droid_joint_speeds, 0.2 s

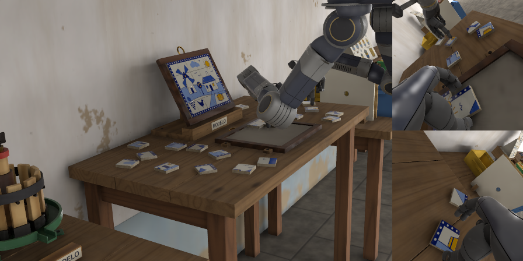R joints 81 35 -82 103 1 -91 67, 435 -421 45, 1 -1 -100, 45 -89 1, 68, tips 15 5 124, 23 88 125, 6 89 125, -10 40 66, -21 39 60. L joints 10 41 -57 72 68 -66 -53, 455 -98 32, -1 -15 -99, 1 99 -15, 59, tips 16 -10 124, 23 -84 125, 7 -84 125, -10 -43 56, -22 -41 51. Torso joints 636. Base. Camera -366 1535 522, 56 -78 -27, -82 -57 -5

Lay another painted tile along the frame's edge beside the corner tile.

[-0.01, 0.00, 0.01, -0.01, 0.00, 0.00, 0.00, 0.29, 0.000, 0.000, 0.000, 0.000, 0.000, 0.000, 0.000, 0.000, 0.000, 0.000, 0.000, 0.000, 0.000, 0.000, 0.000, -0.09, -0.04, 0.06, -0.03, 0.05, 0.16, -0.04, 0.27, 0.000, 0.012, 0.000, -0.001, -0.008, 0.000, 0.000, -0.009, 0.000, 0.000, 0.001, 0.010, 0.003, 0.008, 0.027, 0.000, 0.000, 0.000, 0.00]
